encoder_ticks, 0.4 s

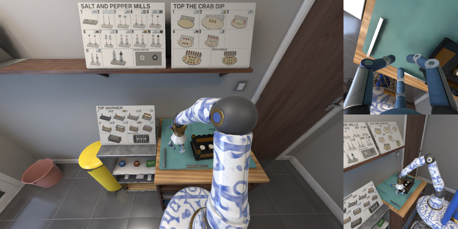R joints 3 23 21 117 -12 41 114, 446 102 107, 0 1 -100, 1 -100 -1, 29, tips 0 -22 146, 20 12 146, -20 11 146. Torso joints 581. Base. Camera 25 150 754, 76 -1 -65, -2 -100 0
2086,2313,2289,3383,1913,2516,3350,29,0,-22,146,20,12,146,-20,11,146,581,0,0,2048

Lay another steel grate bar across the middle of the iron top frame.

1955,2382,2288,3360,1863,2480,3524,29,0,-23,146,19,11,147,-20,12,147,581,0,0,2048
